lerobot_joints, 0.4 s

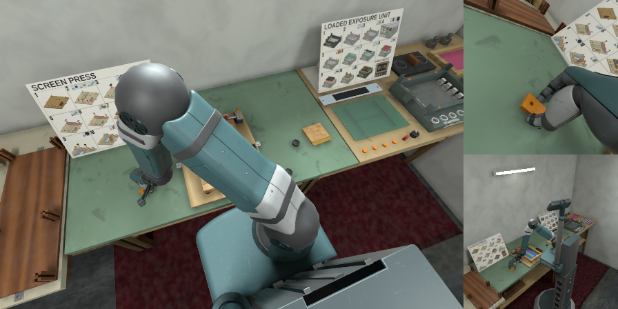R joints -43 42 126 -26 9, 397 346 -2, -5 8 -100, 81 59 0, 15, tips 15 25 124, 16 66 126, 6 44 67. Torso joints 695. Base. Camera 2 150 766, 47 -18 -87, -35 -94 0
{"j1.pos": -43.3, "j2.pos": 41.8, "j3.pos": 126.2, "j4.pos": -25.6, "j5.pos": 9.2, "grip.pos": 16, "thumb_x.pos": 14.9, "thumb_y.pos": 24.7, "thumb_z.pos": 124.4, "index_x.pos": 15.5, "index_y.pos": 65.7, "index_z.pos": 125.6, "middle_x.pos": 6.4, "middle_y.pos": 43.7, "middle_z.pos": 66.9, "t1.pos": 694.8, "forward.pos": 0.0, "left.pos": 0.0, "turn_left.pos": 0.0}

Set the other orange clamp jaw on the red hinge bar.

{"j1.pos": -41.9, "j2.pos": 43.8, "j3.pos": 129.6, "j4.pos": -35.4, "j5.pos": 33.2, "grip.pos": 0, "thumb_x.pos": 15.3, "thumb_y.pos": 30.4, "thumb_z.pos": 123.5, "index_x.pos": 15.3, "index_y.pos": 60.8, "index_z.pos": 123.9, "middle_x.pos": 6.3, "middle_y.pos": 43.6, "middle_z.pos": 67.6, "t1.pos": 694.8, "forward.pos": -0.1, "left.pos": 0.0, "turn_left.pos": 0.0}
